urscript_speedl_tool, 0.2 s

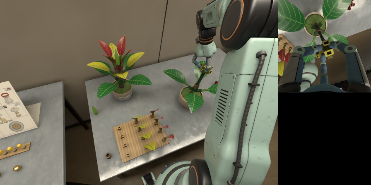R 351 474 531, 29 95 -11, 87 -31 -39, 25, tips 0 -15 142, 22 8 145, -21 7 145. Base. Head -20 53. Camera 811, 0 80 60, 100 0 0

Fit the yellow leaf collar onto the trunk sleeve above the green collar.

speedl(in_tool([-0.002, -0.014, 0.048, -0.05, 0.01, 0.00]), a=5)
rq_move(237)
set_thumb([0.000, 0.000, 0.000])
set_index([0.000, 0.000, 0.000])
set_middle([0.000, 0.000, 0.000])
set_base([0.000, 0.000, 0.00])
set_head([0.00, 0.00])
